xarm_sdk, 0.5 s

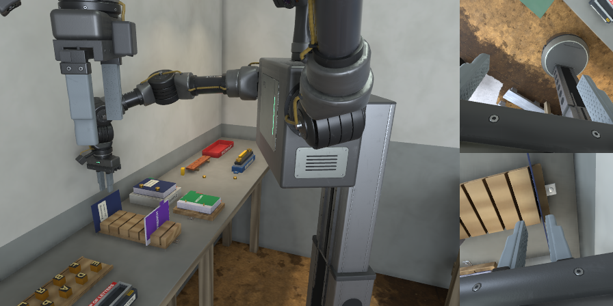R 651 -301 155, 0 0 -100, 90 -43 0, 24. L 426 443 574, 0 0 -100, 0 -100 0, 110. Base. Camera 307 857 668, -8 -95 -31, -100 8 2
right.set_servo_cartesian([650.9, -301.3, 155.3, -179.9, 0.0, 64.6])
right.set_gripper_position(186)
left.set_servo_cartesian([426.1, 443.3, 573.6, -180.0, 0.0, 0.0])
left.set_gripper_position(850)
base.move(0.0, 0.0, 0.0)

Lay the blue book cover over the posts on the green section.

right.set_servo_cartesian([651.3, -300.7, 127.4, -179.9, 0.0, 64.5])
left.set_servo_cartesian([426.2, 443.9, 573.3, -180.0, 0.0, 0.0])
